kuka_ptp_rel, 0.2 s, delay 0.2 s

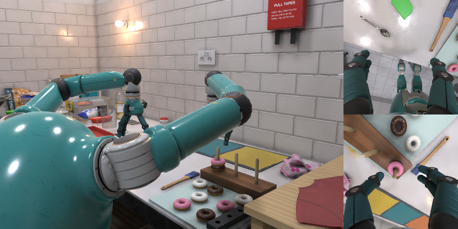R joints 129 53 -76 66 100 -99 -77, 632 -158 929, 1 1 -100, -50 87 1, 74, tips 0 -46 145, 12 45 146, -12 45 146. L joints 131 64 -76 100 -72 97 -24, 509 134 940, 0 0 -100, 0 -100 0, 126, tips 0 75 145, 12 -74 147, -12 -74 147. Torso joints 324. Base. Camera -360 -654 1246, 81 56 -19, 57 -82 -2

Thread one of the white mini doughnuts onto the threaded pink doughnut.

R: PTP_REL {A1 -2.90, A2 2.30, A3 0.18, A4 8.01, A5 -0.61, A6 2.93, A7 6.96}
R: GRIP(74.0)
L: PTP_REL {A1 0.00, A2 0.06, A3 0.01, A4 0.11, A5 0.01, A6 -0.02, A7 0.05}
